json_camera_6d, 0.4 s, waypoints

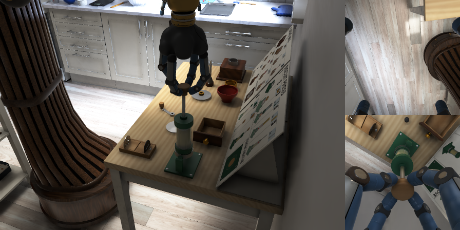R 31 -80 805, 3 81 58, 85 28 -44, 31, tips 0 -25 177, 25 -1 177, 0 26 177, -25 0 177. L 48 -585 1591, 2 82 57, 29 54 -79, 195, tips 0 110 179, 110 0 179, 0 -110 179, -110 0 179. Base. Camera 1576, -3 -82 -57
{"right": {"position": [0.031, -0.080, 0.805], "rotation": [0.520, -0.509, 0.686, 0.854, 0.284, -0.436], "gripper": 0.031, "thumb": [0.000, -0.025, 0.177], "index": [0.025, -0.001, 0.177], "middle": [0.000, 0.026, 0.177], "ring": [-0.025, 0.000, 0.177]}, "left": {"position": [0.048, -0.585, 1.591], "rotation": [0.956, -0.186, 0.226, 0.292, 0.544, -0.787], "gripper": 0.195, "thumb": [0.000, 0.110, 0.179], "index": [0.110, 0.000, 0.179], "middle": [0.000, -0.110, 0.179], "ring": [-0.110, 0.000, 0.179]}, "base": [0.000, 0.000, 0.000]}

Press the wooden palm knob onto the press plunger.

{"right": {"position": [0.030, -0.080, 0.806], "rotation": [0.520, -0.511, 0.685, 0.854, 0.286, -0.434], "gripper": 0.036, "thumb": [0.000, -0.028, 0.176], "index": [0.028, -0.001, 0.177], "middle": [0.000, 0.028, 0.177], "ring": [-0.027, 0.000, 0.177]}, "left": {"position": [0.048, -0.585, 1.591], "rotation": [0.956, -0.186, 0.226, 0.292, 0.543, -0.787], "gripper": 0.195, "thumb": [0.000, 0.110, 0.179], "index": [0.110, 0.000, 0.179], "middle": [0.000, -0.110, 0.179], "ring": [-0.110, 0.000, 0.179]}, "base": [0.000, 0.000, 0.000]}
